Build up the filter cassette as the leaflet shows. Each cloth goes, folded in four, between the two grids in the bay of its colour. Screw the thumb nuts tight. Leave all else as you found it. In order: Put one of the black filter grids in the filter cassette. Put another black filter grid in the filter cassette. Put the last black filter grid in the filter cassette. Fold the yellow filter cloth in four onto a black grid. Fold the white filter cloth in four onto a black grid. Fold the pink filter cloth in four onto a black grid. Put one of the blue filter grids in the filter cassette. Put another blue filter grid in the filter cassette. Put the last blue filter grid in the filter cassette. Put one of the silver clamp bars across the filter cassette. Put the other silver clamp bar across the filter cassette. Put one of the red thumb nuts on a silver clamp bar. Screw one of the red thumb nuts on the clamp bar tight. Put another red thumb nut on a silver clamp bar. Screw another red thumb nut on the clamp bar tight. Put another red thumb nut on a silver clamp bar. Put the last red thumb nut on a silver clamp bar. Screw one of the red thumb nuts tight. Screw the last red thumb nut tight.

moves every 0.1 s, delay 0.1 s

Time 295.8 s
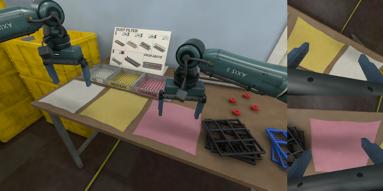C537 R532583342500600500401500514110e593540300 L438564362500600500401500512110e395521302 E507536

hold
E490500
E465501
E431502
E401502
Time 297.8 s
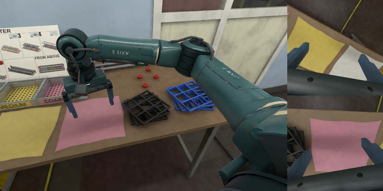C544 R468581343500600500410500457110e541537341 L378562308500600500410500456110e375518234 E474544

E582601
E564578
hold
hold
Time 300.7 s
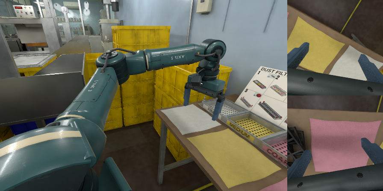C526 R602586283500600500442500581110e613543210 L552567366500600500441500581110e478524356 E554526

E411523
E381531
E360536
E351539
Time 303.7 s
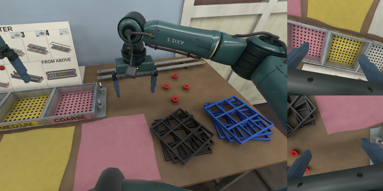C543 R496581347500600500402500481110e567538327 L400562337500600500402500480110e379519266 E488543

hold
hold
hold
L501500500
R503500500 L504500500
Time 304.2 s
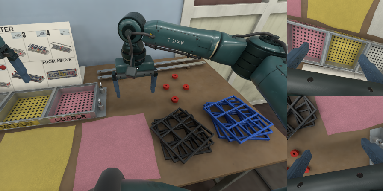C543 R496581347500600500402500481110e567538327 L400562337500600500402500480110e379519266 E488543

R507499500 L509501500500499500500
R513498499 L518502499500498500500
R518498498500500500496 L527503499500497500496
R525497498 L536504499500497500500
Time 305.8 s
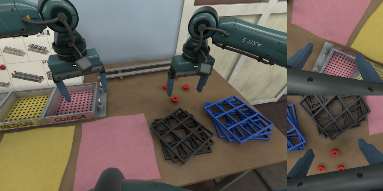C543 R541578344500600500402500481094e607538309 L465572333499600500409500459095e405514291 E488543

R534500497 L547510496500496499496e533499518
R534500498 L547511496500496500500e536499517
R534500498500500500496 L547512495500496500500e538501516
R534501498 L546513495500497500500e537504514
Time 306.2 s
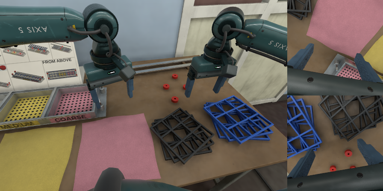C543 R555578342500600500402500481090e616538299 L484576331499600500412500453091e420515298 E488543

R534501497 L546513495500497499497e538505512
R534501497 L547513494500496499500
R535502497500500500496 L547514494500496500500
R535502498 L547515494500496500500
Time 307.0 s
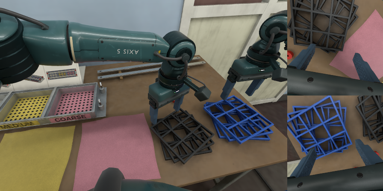C543 R584579340500600500402500481082e628538279 L523588326500600500417500444084e455522303 E488543

R522502499 L530511495500498500500
R515501499 L520508497
R509501499 L512505498500499499500
L505502499
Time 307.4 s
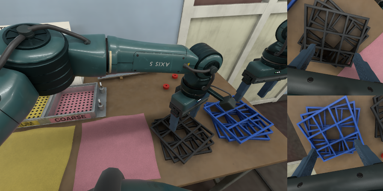C543 R592580339500600500402500481082e630538275 L535592324500600500419500442084e464525302 E488543

R501500500
hold
hold
L500510502501499500495
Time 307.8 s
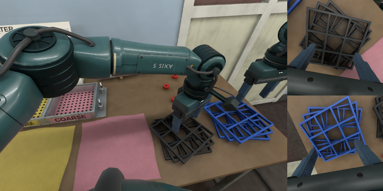C543 R593580339500600500402500481082e630538275 L535593324500600500419500441084e465525302 E488543

R500500500 L500521502500499500492
L500527502500499500500
L500525502500499500500e501521502
L500515501500499500500
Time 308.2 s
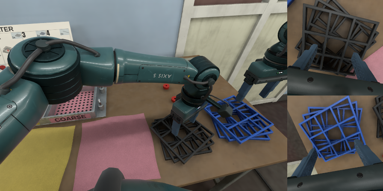C543 R593580339500600500402500481082e630538275 L535602325500600500420500440076e465532303 E488543

L500506501
hold
hold
hold
L500502500
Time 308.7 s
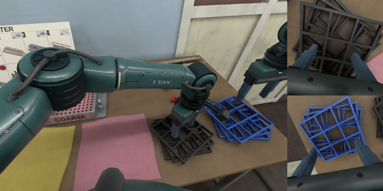C543 R593580339500600500402500481082e630538275 L535604325500600500421500439076e465533303 E488543

L500504500
L500506500
L500506500e500509501
L500505500
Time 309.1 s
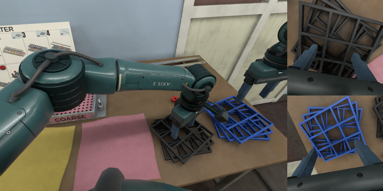C543 R593581339500600500402500481082e630538275 L535607325500600500420500439076e465536303 E488543

L500503500
hold
hold
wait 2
L500500500500500500470
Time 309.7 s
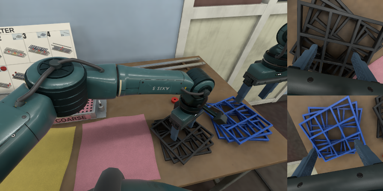C543 R593582339500600500402500481082e630538275 L536608325500600500420500439076e465538303 E488543

hold
hold
hold
hold
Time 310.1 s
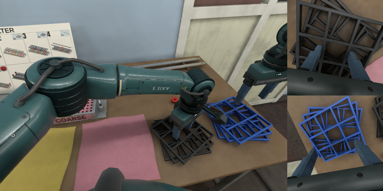C543 R593582339500600500402500481082e630538275 L535608325500600500420500439057e465538303 E488543

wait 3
L500497500
L500493500
L500487500
L500483500
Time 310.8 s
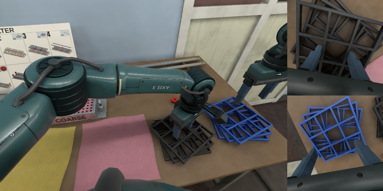C543 R593582339500600500402500481082e630538275 L536606325500600500421500439056e465536303 E488543

L499481500
L499482500
L500486500
L500490500
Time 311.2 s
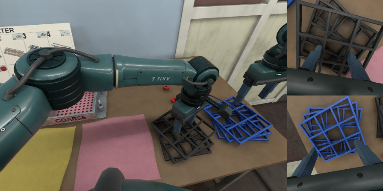C543 R593582339500600500402500481082e630538275 L535600325500600500421500439056e464533303 E488543

hold
L500498500
hold
hold
hold
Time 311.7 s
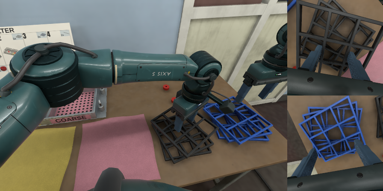C543 R593582339500600500402500481082e630538275 L535597325500600500421500439056e464532303 E488543

R498500500 L496499501
R496501499 L491498502500501500500
R491502497500499500500 L482496504500502500500
R487503496 L475494505500503500500
R482504495500499500500 L465491506500504500500
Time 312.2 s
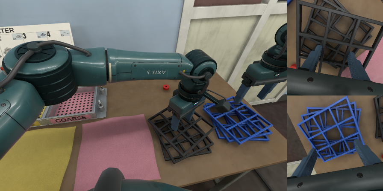C543 R590582338500600500402500480082e629538276 L530596326500600500419500441056e457530304 E488543

R479505495500498500500 L458490508500505500500
R477505494 L455490509500505500500
R476505494 L454491509500506500500
R477505493500499501500 L453491509500506501500
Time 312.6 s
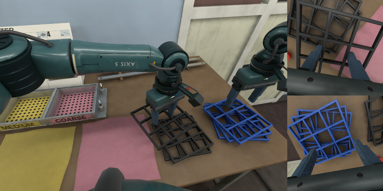C543 R581584336501600500402501479082e628539279 L513592329501600500415501447056e440527305 E488543

R476505493500498501497 L453492509500505501500
R476506493500498500500 L453494509499505500500
R476506494500498500500 L453496510499506500500
R477506494499497500500 L453498511500506500500
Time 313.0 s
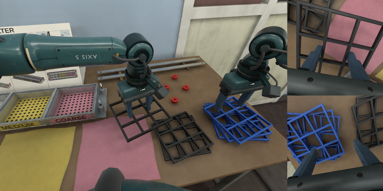C543 R571587333500600500403500476079e626540284 L493589334501600500411501454056e423526302 E488543

R477506494500497500500 L453499511500506501500
R476506494500497500500 L453500510500505501500
R476506494 L453500510500505500500
R477506493500498501500 L453500511500506500500e471498484
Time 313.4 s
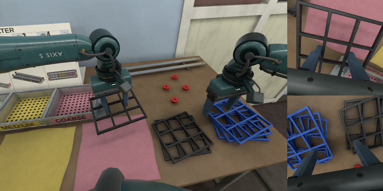C543 R561589331500600500404500472079e622542291 L473589338500600500408500461056e408527297 E488543

R477506493500497501500 L453500512500506500500e474498484
R477506493500497500500e489500516 L453499512500506500500
R476506494500497500497 L453500512500506500500
R476506494500497500497 L453500512500506500500
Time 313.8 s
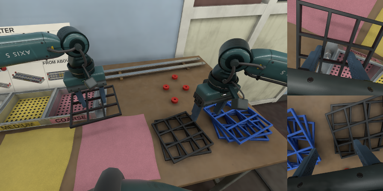C543 R552591328500600500405500469078e618542297 L453588343501600500405501470056e398527290 E488543

R477507493499497500500 L454500512500506501500
R477507494500497500500 L454499512500505501500
R478506494 L456500512500505500500
R481505495500498501500 L462500510500505500500
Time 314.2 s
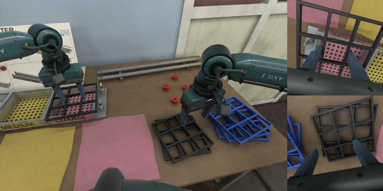C543 R542594326501600500406501465076e612544304 L433588348500600500402500478056e392529285 E488543

R485504496 L470500508500504500500
R490503497500499500500 L479499506
R494502498500499500500 L487499504501501500500
R497501499 L494500502
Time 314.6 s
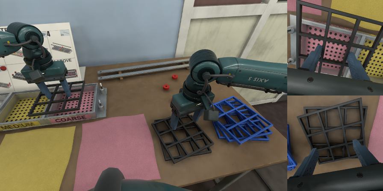C543 R536596324500600500407500463076e608546307 L422588351501600500401500483056e390530283 E488543

hold
hold
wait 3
L501499499
hold
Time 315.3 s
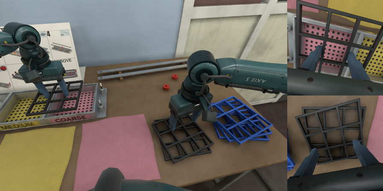C543 R536596324500600500407500463076e608546307 L421588351500600500401500483056e389530283 E488543

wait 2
R500501500
R500502500
R500504500
R500505500
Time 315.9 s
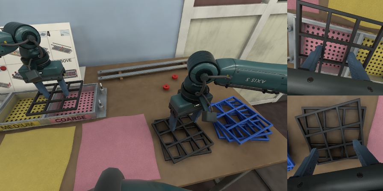C543 R536596324500600500407500463076e608546307 L421588351500600500401501483056e389530283 E488543

R500506500
R501506499
R501506499
R500506499
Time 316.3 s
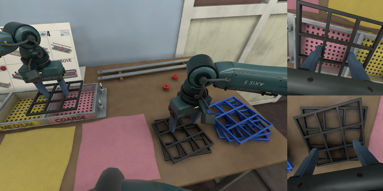C543 R536599324500600500407500463076e609547307 L421588351500600500401501483056e389530283 E488543

R500506500500499500500
R500506500
R500506500
R500506499
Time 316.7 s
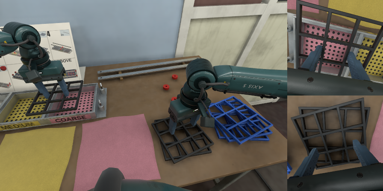C543 R536601324500600500407500462076e608548307 L421588351500600500401501483056e389530283 E488543

R500505499
R501505500
R501506500
R501506499
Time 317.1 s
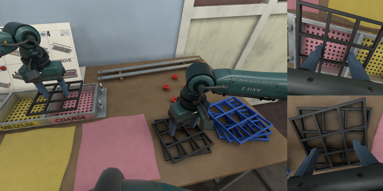C543 R536604324500600500408500462076e609549306 L421588351500600500401501483056e389530283 E488543

R500506499
R500506500
R500506500
R500506500
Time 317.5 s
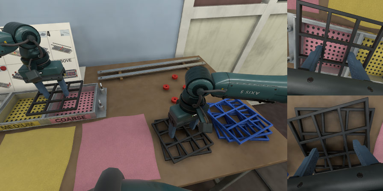C543 R536606324500600500408500462076e609550306 L421588351500600500401501483056e389530283 E488543

R500506499
R500505499500499500500
R501505499
R501504500
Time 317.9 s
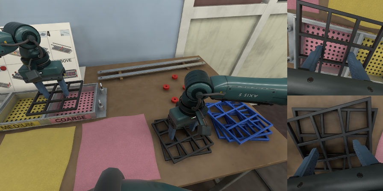C543 R536609324500600500408500461076e609551306 L421588351500600500401500483056e389530283 E488543

hold
hold
hold
R500500500500500500470
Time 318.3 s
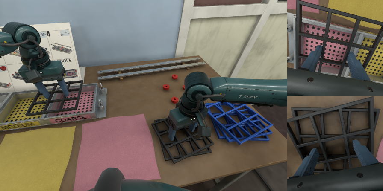C543 R536610324500600500408500461076e609551306 L421588351500600500401501483056e389530283 E488543

hold
hold
hold
hold
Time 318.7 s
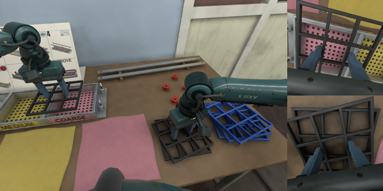C543 R536610324500600500408500461056e609551306 L421588351500600500401501483056e389530283 E488543

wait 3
R500496500
R500492500
R500485500
R499479500
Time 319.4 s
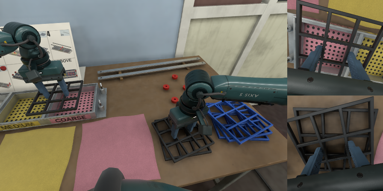C543 R536606323500600500408500461056e609550306 L421588351500600500401500483056e389530283 E488543

R498476501500501500500
R496476503
R487478509500502500500
R477480516500504500500
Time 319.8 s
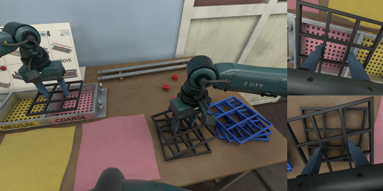C543 R534596325500600500407500463056e607547309 L421588351500600500401500483056e389530283 E488543

R470484520500504500500
R468488521500504500500
R469492520500504500500
R471494520501504500500
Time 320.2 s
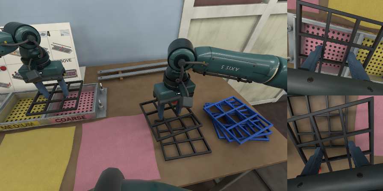C543 R521591334500600499405500469056e593545318 L421588351500600500401500483056e389530283 E488543

R472495519501504500500
R471496519500505500500
R470497519500505501500e471495511
R470497519501505501500
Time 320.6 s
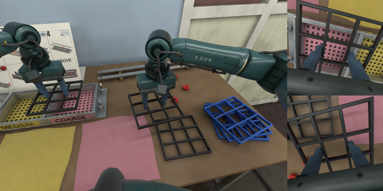C543 R509590342500600499403500475056e581545324 L421588351500600500401500483056e389530283 E488543

R471497519501504500500
R472498518500504500500
R475499516500504500500
R480499513501503500500
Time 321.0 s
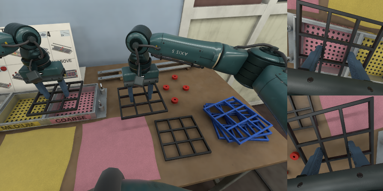C543 R498589350500600499402500481056e568543327 L421589351500600500401500483056e389530283 E488543

R486499509501502500500
R492499506
R497500503
R499500501
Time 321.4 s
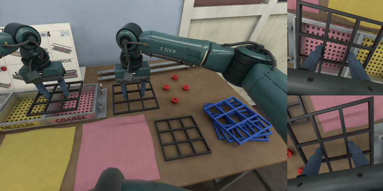C543 R494589353500600500401500483056e563543327 L421589351500600500401500483056e389530283 E488543

hold
hold
E508500
E530500
E555500
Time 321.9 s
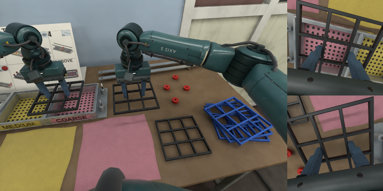C543 R497589353500600500401500486056e566543325 L425589354500600500401500486056e391530287 E490543

E569500
E559500
hold
hold
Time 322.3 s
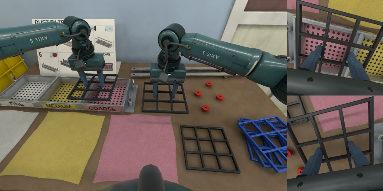C543 R527589350500600500401500511056e586543307 L457589369501600500401500511056e407530312 E505543

hold
hold
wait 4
B500503500
B501508500
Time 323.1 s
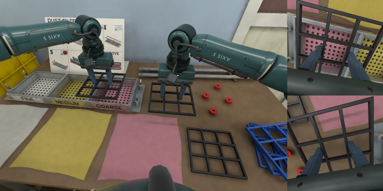C543 R529589350500600500401500513056e588543305 L459589370501600500401500513056e408530314 E506543

B501512500
B502516500
B503519500
B504522500
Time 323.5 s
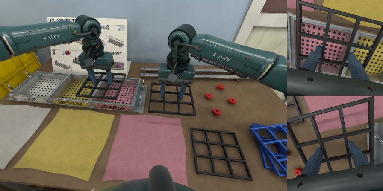C543 R529589350500600500401500513056e587543305 L459589370500600500401500513056e407530314 E506543

B504526500
L500500500 B504529500
B505531500
B505533500
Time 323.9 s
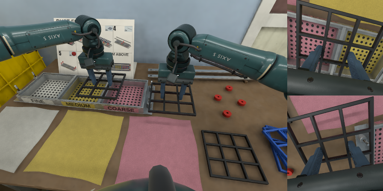C543 R529589350500600500401500513056e586543305 L459589370501600500401500513056e407530314 E506543

B505536500
B505538500
B506539500
B506539500
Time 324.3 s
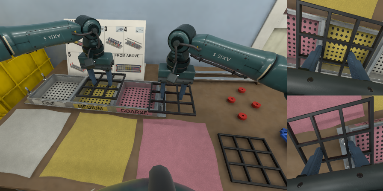C543 R529589350500600500401500513056e586543306 L459589370501600500401501513056e407530314 E506543

B506540500
B506540500
B506539500
B506538500
